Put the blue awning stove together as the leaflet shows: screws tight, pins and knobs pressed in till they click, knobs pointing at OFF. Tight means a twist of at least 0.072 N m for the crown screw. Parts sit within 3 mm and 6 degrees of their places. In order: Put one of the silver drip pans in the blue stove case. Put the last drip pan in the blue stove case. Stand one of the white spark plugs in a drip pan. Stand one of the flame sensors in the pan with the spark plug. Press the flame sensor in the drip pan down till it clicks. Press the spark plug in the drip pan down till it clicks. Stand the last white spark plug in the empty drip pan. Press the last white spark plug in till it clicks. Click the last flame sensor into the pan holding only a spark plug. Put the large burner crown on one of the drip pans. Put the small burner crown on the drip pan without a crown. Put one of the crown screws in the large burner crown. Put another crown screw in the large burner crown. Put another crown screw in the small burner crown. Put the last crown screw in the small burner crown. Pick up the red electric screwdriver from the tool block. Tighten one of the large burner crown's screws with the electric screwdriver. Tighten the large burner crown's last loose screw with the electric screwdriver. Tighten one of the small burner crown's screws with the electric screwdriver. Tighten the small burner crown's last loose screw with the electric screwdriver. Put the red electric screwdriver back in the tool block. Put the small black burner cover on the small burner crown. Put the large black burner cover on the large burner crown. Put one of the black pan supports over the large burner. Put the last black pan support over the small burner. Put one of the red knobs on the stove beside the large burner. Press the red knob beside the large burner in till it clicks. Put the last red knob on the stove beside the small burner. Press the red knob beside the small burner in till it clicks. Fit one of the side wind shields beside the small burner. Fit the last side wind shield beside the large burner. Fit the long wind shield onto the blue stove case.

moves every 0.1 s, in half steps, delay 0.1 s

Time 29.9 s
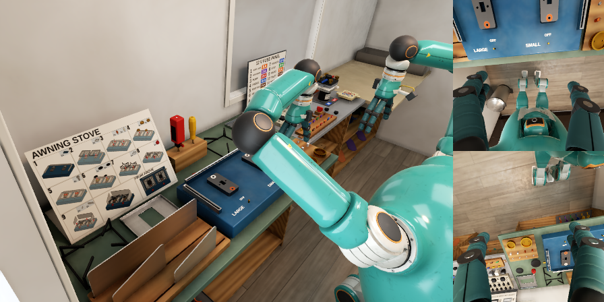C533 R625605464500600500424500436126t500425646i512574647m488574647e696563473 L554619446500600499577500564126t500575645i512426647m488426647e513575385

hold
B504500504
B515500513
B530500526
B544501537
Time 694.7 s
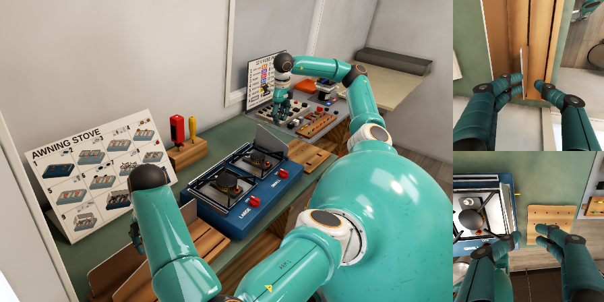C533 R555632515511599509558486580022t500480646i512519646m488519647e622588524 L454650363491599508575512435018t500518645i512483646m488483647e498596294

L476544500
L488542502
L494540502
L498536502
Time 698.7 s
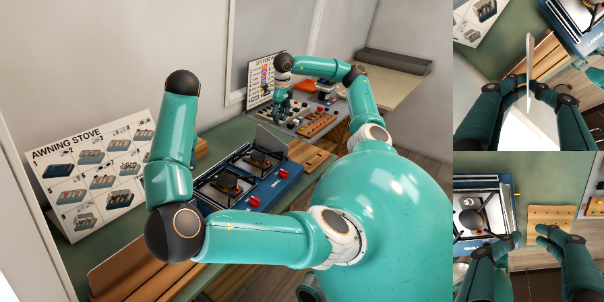C533 R555632515511599509558486580022t500480646i512519646m488519647e622588524 L469612397488599499599512509000t500507644i512494646m488494646e479585329

L544498578502462500500e498472578
L544506578502462500500
L538518568500462500500
L532530556500462500500
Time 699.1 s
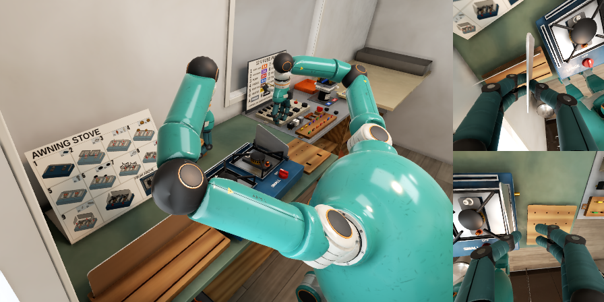C533 R555632515511599509558486580022t500480646i512519646m488519647e622588524 L479611414488599495592513537000t500507644i512494646m488494646e479578345

L524550542502462500500
L516564528502462500500
L508578514500462500500e490520512
L502586506500464500500e488524502
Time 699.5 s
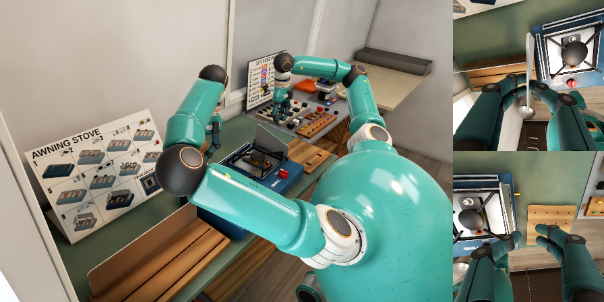C533 R555632515511599509558486580022t500480646i512519646m488519647e622588524 L485621423490599492578513562000t500507644i512494646m488494646e478579355

L500578500502468500500e488524498
L500558498502476500500e492518498
L500532500500488498500
L500510500500496498500
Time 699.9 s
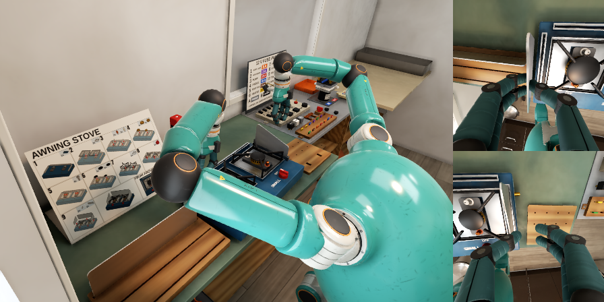C533 R555632515511599509558486580022t500480646i512519646m488519647e622588524 L485638424492599490561513578000t500507644i512494646m488494646e476583356

hold
hold
Lt500469478i500526484
hold
hold
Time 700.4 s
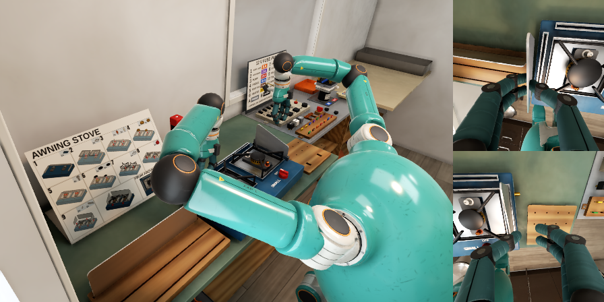C533 R555632515511599509558486580022t500480646i512519646m488519647e622588524 L485639424493599490559512580000t500507644i512494646m488494646e476584356

L502498514506502508500
L504496526512504514500
L506494530512506516500
L504496526510504514500
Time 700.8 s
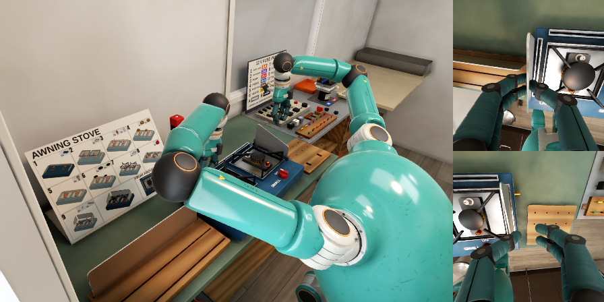C533 R555632515511599509558486580022t500480646i512519646m488519647e622588524 L485639428486599496560512579000t500507644i512494646m488494646e476583357

L502508514506502508500
L500520504
L498518498
L498510496
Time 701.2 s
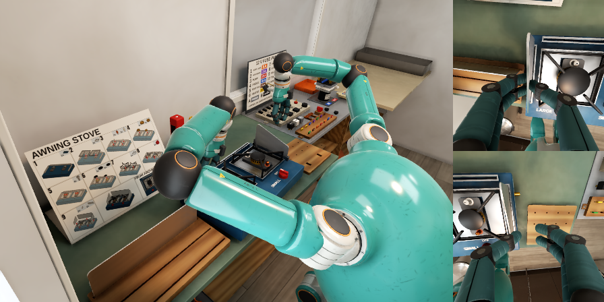C533 R555632515511599509558486580022t500480646i512519646m488519647e622588524 L486641430481598500561512578000t500507644i512494646m488494646e476584358

L500506498
L502506502
L504506504
L506506504
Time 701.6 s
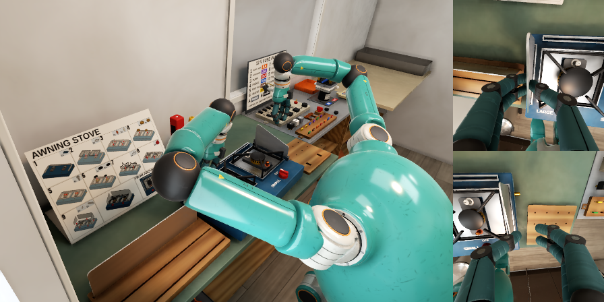C533 R555632515511599509558486580022t500480646i512519646m488519647e622588524 L486643430481598500561512578000t500507644i512494646m488494646e476584358

L506506498
L506506492
L508504488
L512502488
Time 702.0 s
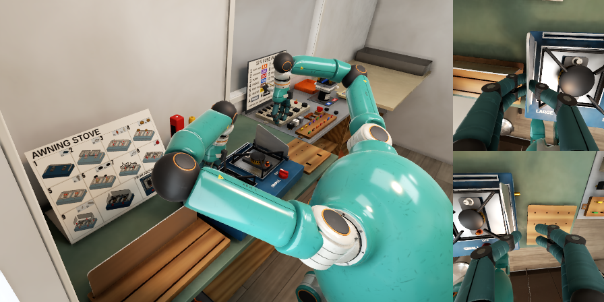C533 R555632515511599509558486580022t500480646i512519646m488519647e622588524 L487644430481598499561512578000t500507644i512494646m488494646e476585358

L514502490500500498500
L510502492498500496500
L500506498494500492500
L494512504492500488500
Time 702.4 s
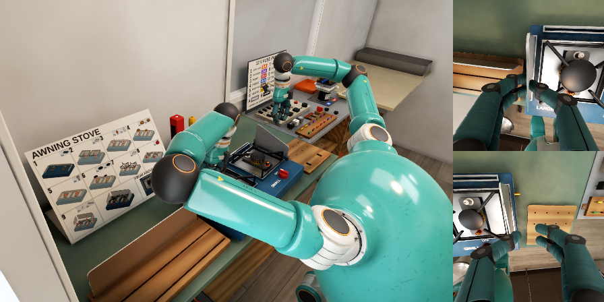C533 R555632515511599509558486580022t500480646i512519646m488519647e622588524 L489644428483598499561512578000t500507644i512494646m488494646e475585357

L492514506490500488500
L492514506490500490500
L494512506492500490500
L494510504494500492500
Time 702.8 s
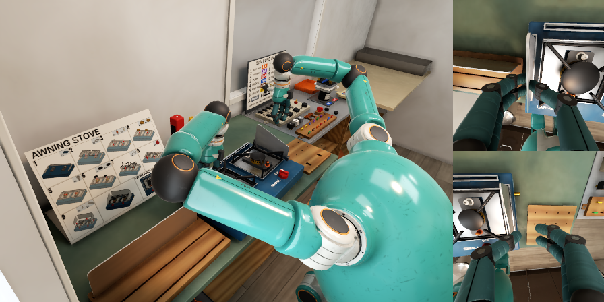C533 R555632515511599509558486580022t500480646i512519646m488519647e622588524 L487647429491599493562512578000t500507644i512494646m488494646e475587360

L496508502e502496506
L498506500e502496502
L500504500
hold
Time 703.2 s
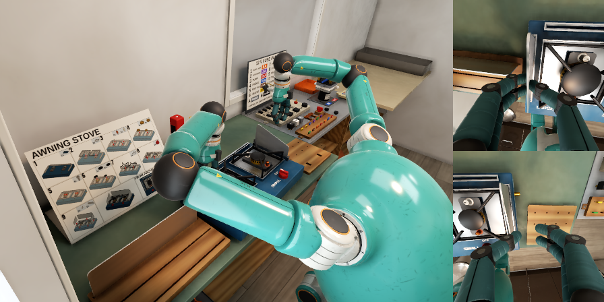C533 R555632515511599509558486580022t500480646i512519646m488519647e622588524 L486648430493599491562511578000t500507644i512494646m488494646e475587361

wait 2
Lt500474484i500523487m500524487
Lt500479488i500518490m500519490
Lt500484492i500514493m500515493
Lt500490496i500509496m500510496
Lt500495498i500506497m500506497
Lt500496499i500504498m500505498
Lt500497499i500503499m500504499
Lt500499500i500501500m500502500
Lt500500499i500499500m500499500
Lt500502500i500498500m500498500
Lt500503500i500497500m500497500
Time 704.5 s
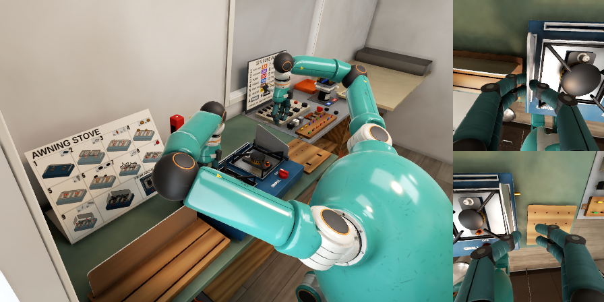C533 R555632515511599509558486580022t500480646i512519646m488519647e622588524 L487648430493599491562511578000t500509645i512492646m488492647e475587362

Lt500504500i500496500m500496500
Lt500509500i500491500m500490500
Lt500508500
Li500493500
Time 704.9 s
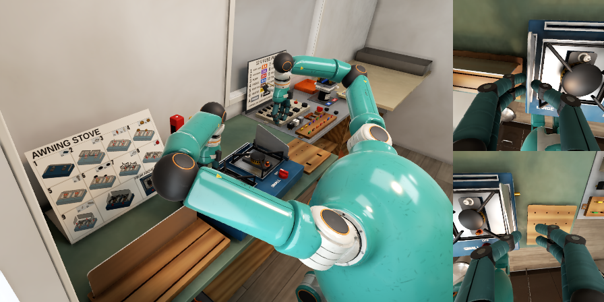C533 R555632515511599509558486580022t500480646i512519646m488519647e622588524 L487648430493599491562512578009t500514645i512488646m488488647e475588362

Lt500503500
hold
hold
L500498500
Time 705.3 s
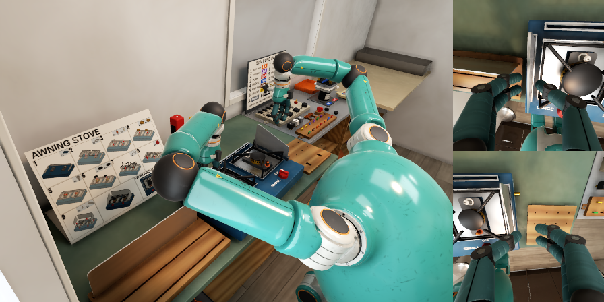C533 R555632515511599509558486580022t500480646i512519646m488519647e622588524 L486648430493599491562512578022t500520645i512481646m488481647e475588362

L500486500
L500472500
L500464500
L500464500
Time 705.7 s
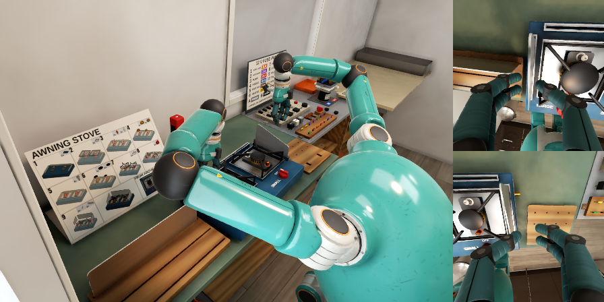C533 R555632515511599509558486580022t500480646i512519646m488519647e622588524 L486645430493599491562511578023t500520645i512481646m488481647e475586361

L500478500
hold
hold
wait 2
L498476500500490500500t500498500i500501500m500503499
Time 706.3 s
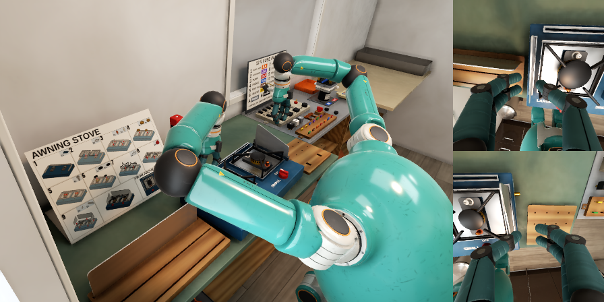C533 R555632515511599509558486580022t500480646i512519646m488519647e622588524 L486640430493599491562512578023t500520645i512481646m488481647e476585361

L494452496500478500500t500491497i500506498m500508497
L486444486500470500500t500497499i500502500m500503499
L474450476500466500500t500491497i500507498m500507498
L462464464500466500500t500501501i500499501m500499501e504484468
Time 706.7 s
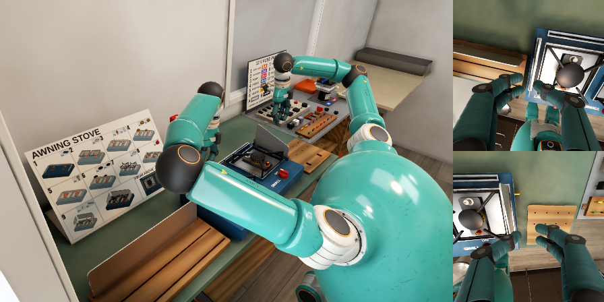C533 R555632515511599509558486580022t500480646i512519646m488519647e622588524 L485632429494599490551512585013t500515644i512484645m488486645e477582360

L450480454498466500500t500503502m500497501e502490458
L442492446498464500500
L436498442500464500500m500497501
L434498438500464500500
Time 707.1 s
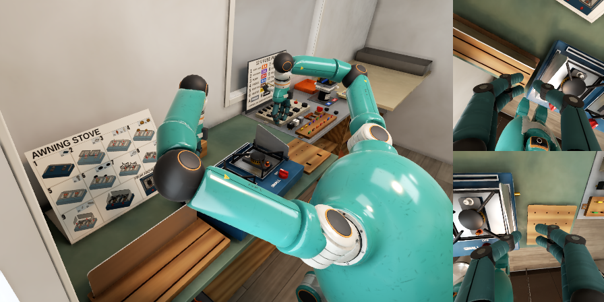C533 R555632515511599509558486580022t500480646i512519646m488519647e622588524 L475626419497599488526512596015t500516645i512484646m488485646e478580351

L434500438500464500500t500501500
L434502438498466502500
L434502440498466502500
L434500440500464500500
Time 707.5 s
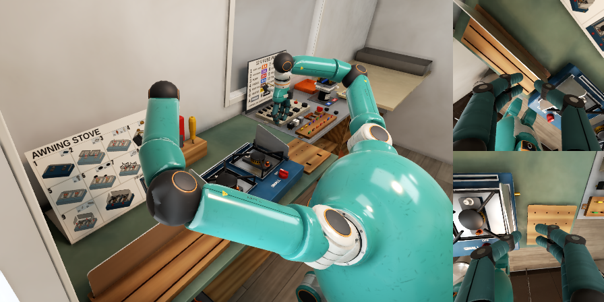C533 R555632515511599509558486580022t500480646i512519646m488519647e622588524 L460626405500599488499512599018t500518645i512483646m488483647e477583341

L434500438500464500500e504504470
L436500438500466500500
L434500440500466502500
L434504440498464502500
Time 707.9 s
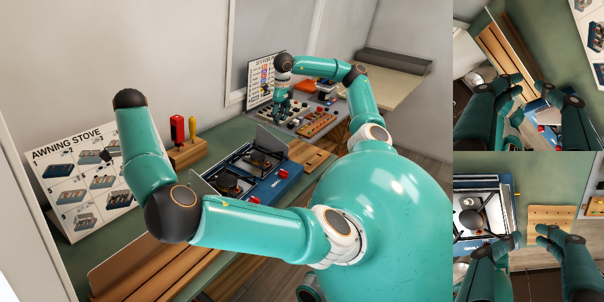C533 R555632515511599509558486580022t500480646i512519646m488519647e623588524 L446626392504599489473512595018t500518645i512483646m488483647e478585334

L436506440498464500500
L438512440498466500500
L440520444500466502500
L442530448500466502500
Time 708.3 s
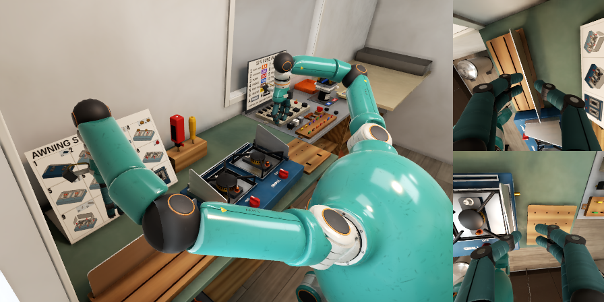C533 R555632515511599509558486580022t500480646i512519646m488519647e622588524 L431628379507599489448513585018t500518645i512483646m488483647e477587331

L446536450498466500500
L456536458498472500500
L468530470500478502500
L482516484500488502500
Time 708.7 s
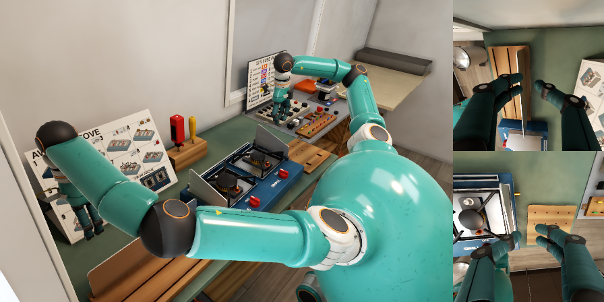C533 R555632515511599509558486580022t500480646i512519646m488519647e622588524 L420635368510599491429513569018t500518645i512483646m488483647e476591332

hold
hold
hold
hold
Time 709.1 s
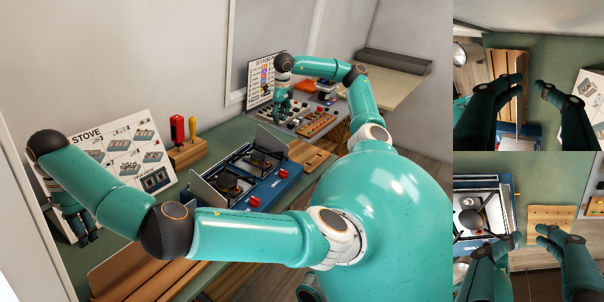C533 R555632515511599509558486580022t500480646i512519646m488519647e622588524 L418637366509599492425513565018t500518645i512483646m488483647e475592332

L520506514e506492488
L540512528
L554516536
L562518542
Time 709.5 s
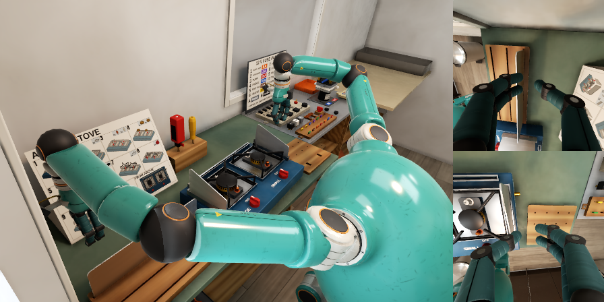C533 R555632515511599509558486580022t500480646i512519646m488519647e622588524 L422638369509599491426513566018t500518645i512483646m488483647e476591330

L566520544
L564520546
L564518546
L564520544
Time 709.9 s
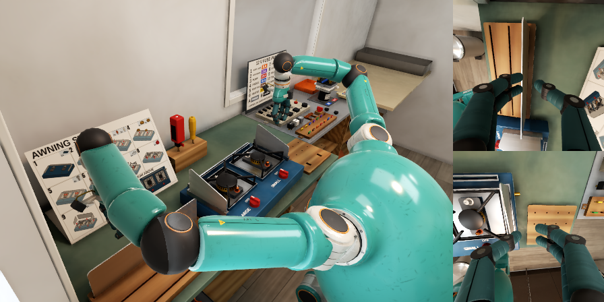C533 R555632515511599509558486580022t500480646i512519646m488519647e622588524 L436642379509599491425512565018t500518645i512483646m488483647e478591325

L558522540e502496500
L550524534e500496504
L534530520e500500500
L518538506
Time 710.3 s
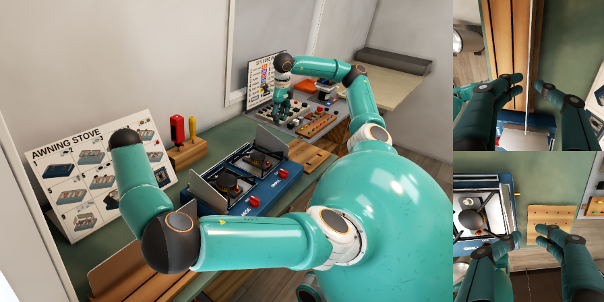C533 R555632515511599509558486580022t500480646i512519646m488519647e622588524 L449647387509599491425513565018t500518645i512483646m488483647e478591325

L508542498
L502538496
L500522498
hold
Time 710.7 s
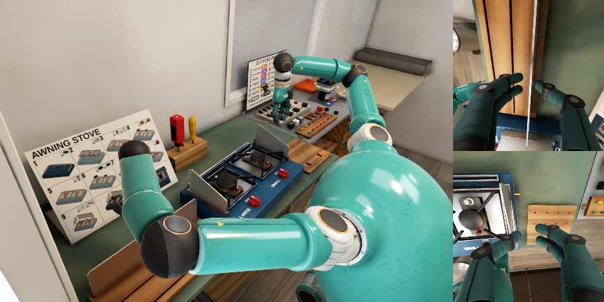C533 R555632515511599509558486580022t500480646i512519646m488519647e622588524 L451656388509599491425513565018t500518645i512483646m488483647e477593325

hold
hold
Lt500495500i500504500m500505500
hold
Lt500495500i500504500m500505500
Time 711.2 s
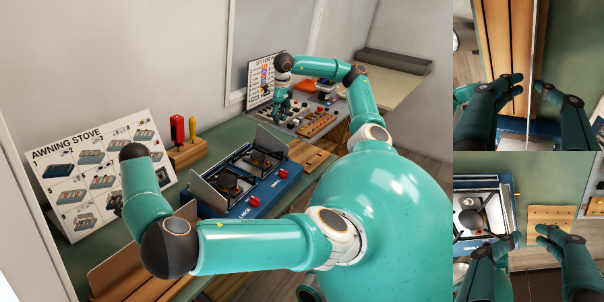C533 R555632515511599509558486580022t500480646i512519646m488519647e622588524 L451657388509599491425513565014t500516646i512485646m488485647e477593325

Lt500495500i500504500m500505500
Lt500495500i500504500m500505500
Lt500495500i500504500m500505500
Lt500495500i500504500m500505500
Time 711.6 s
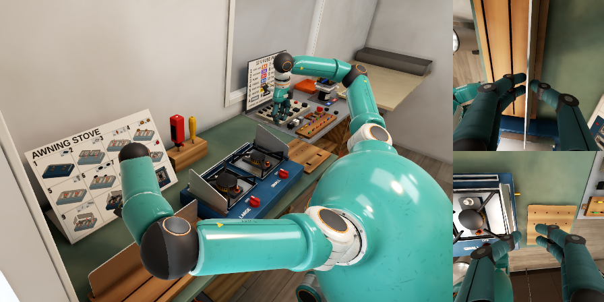C533 R555632515511599509558486580022t500480646i512519646m488519647e622588524 L451657388509599491425513565003t500510646i512489646m488491647e477593324

Lt500499500i500504500m500501500
Lt500500499i500502500
Lt500486493i500509496m500512495
Lt500473484i500519490m500522489
Lt500465475i500526484m500529483
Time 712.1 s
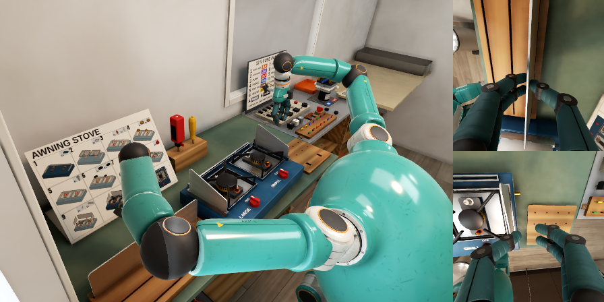C533 R555632515511599509558486580022t500480646i512519646m488519647e622588524 L451657388509599491425513565000t500508645i512492646m488493647e477593324

Lt500467476
hold
Lt500468477i500526485
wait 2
L500476500
L500452500
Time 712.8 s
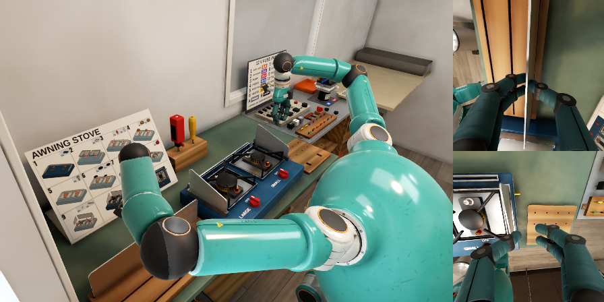C533 R555632515511599509558486580022t500480646i512519646m488519647e622588524 L451657388509599491425513565000t500506644i512493646m488493647e477593324

L500434500
L500420500
L500406502500498500500
L500398502
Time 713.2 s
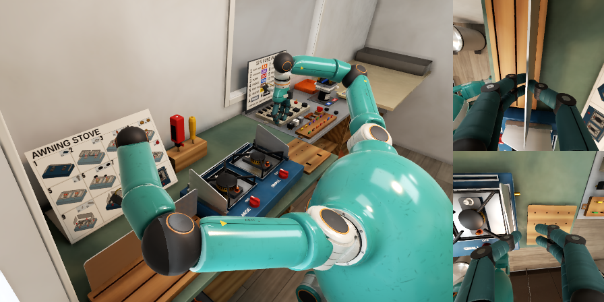C533 R555632515511599509558486580022t500480646i512519646m488519647e622588524 L451641388509599492425512565000t500506644i512493646m488493647e479589325

L502394500e508466518
L504392502e510462522
L516398512e508464530
L532408526e512458534
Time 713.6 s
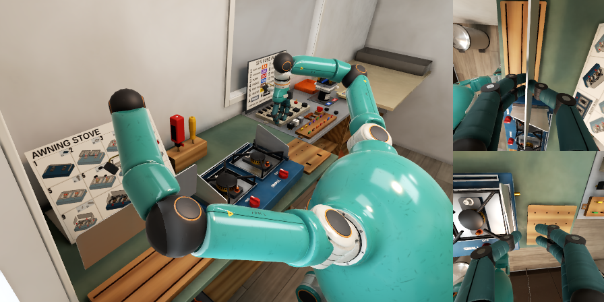C533 R555632515511599509558486580022t500480646i512519646m488519647e622588524 L452620388509599492425512565000t500506644i512493646m488493647e480583329

L554436542500498500500e512460530
L574462556e510468530
L584486562t500469478i500526484m500529482e506476530
L584496564e506480534
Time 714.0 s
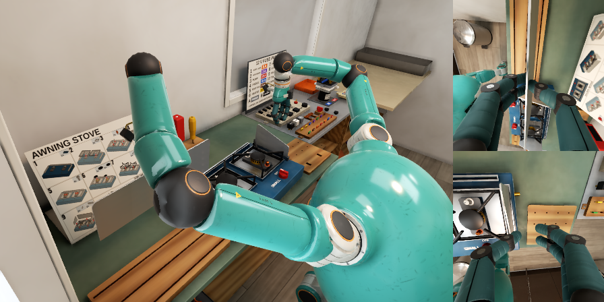C533 R555632515511599509558486580022t500480646i512519646m488519647e622588524 L463606396509599492424512564000t500506644i512493646m488493647e482575335

L584498564e506478538
L584500564500498498500e508478544
L584498566
L580500570
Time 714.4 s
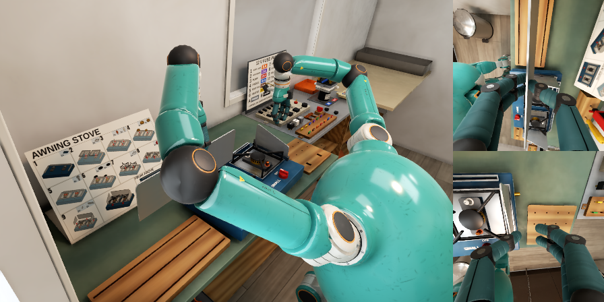C533 R555632515511599509558486580022t500480646i512519646m488519647e622588524 L482605410509599492424512564000t500506644i512493646m488493647e484570344

L570498580
L554498588
L536498598e524486590
L522500604502498500500e528490598
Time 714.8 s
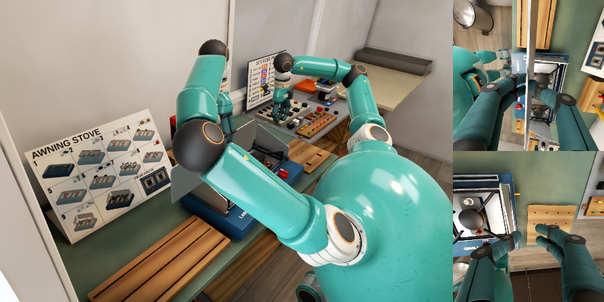C533 R555632515511599509558486580022t500480646i512519646m488519647e622588524 L497605427509599491424513564000t500506644i512493646m488493647e487566360

L512498604e532500600
L506498606e538508606
L504500606e547516608
L504498602
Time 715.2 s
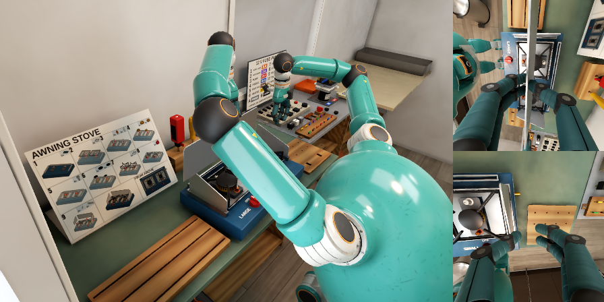C533 R555632515511599509558486580022t500480646i512519646m488519647e622588524 L501605451510599491423513563000t500506644i512493646m488493647e494566383

L502502584
L502506566
L500508558
L502522556500498502500
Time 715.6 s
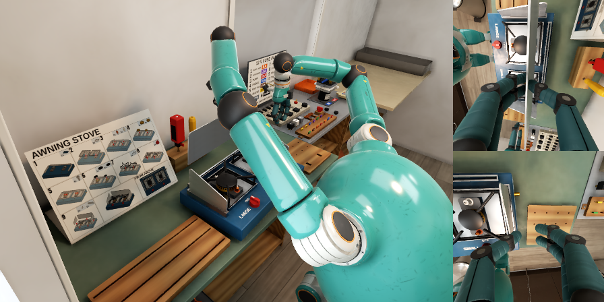C533 R555632515511599509558486580022t500480646i512519646m488519647e622588524 L502606470510599492423513563000t500506644i512493646m488493647e506572404

L504552556
L502574546
L498578524
L498574506502498500500
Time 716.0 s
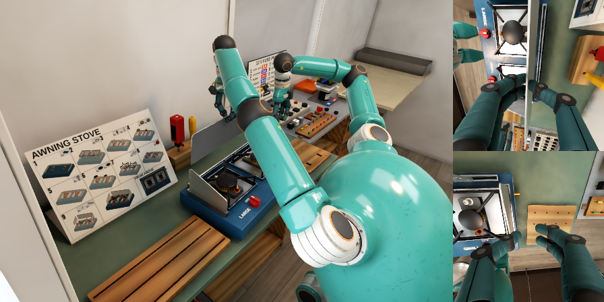C533 R556632516511599509558486580022t500480646i512519646m488519647e622588524 L503617481510599491423513562000t500506644i512493646m488493646e517583418

L498564498
L500556500
L502538502
L500516500
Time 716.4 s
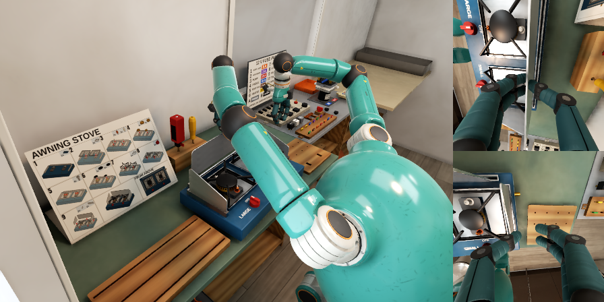C533 R555632515511599509558486580022t500480646i512519646m488519647e622588524 L502632482510599492422512562000t500506644i512493646m488493647e507585413

hold
hold
Lt500469479i500527484
hold
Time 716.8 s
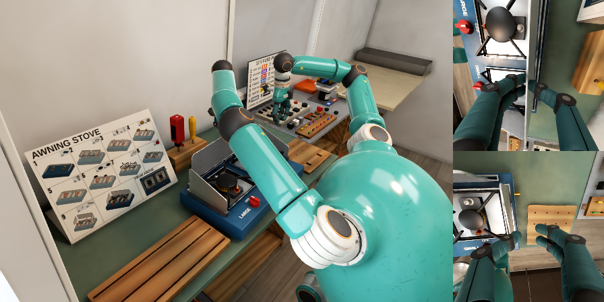C533 R555632515511599509558486580022t500480646i512519646m488519647e622588524 L502634482510599492422512562000t500506644i512493646m488493647e505586413

hold
L498494508502500496500
L496488518506502490500
L496488520506502490500
L496492516506502492500
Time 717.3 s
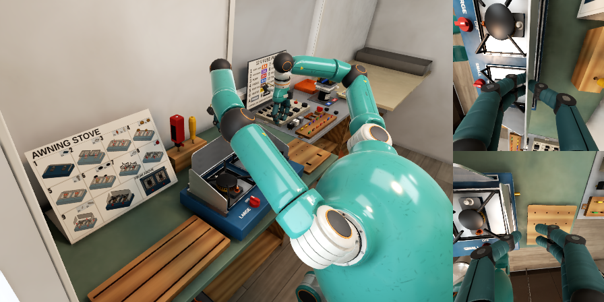C533 R555632515511599509558486580022t500480646i512519646m488519647e622588524 L502633484513599494423514563000t500506644i512493646m488493647e507587415

L498506510504500494500
L498518504
L496518502500500500500
L496510502
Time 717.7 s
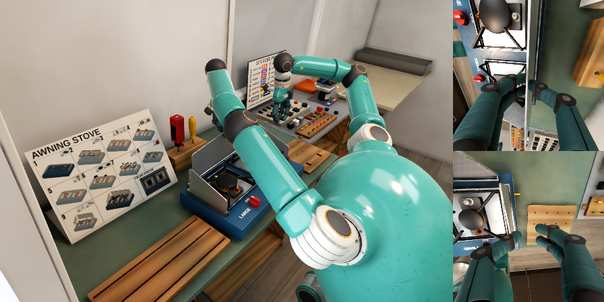C533 R555632515511599509558486580022t500480646i512519646m488519647e622588524 L501635487518598497424516563000t500506644i512493646m488493647e508591417

L500506500
L502504496
L504504494
L504506494
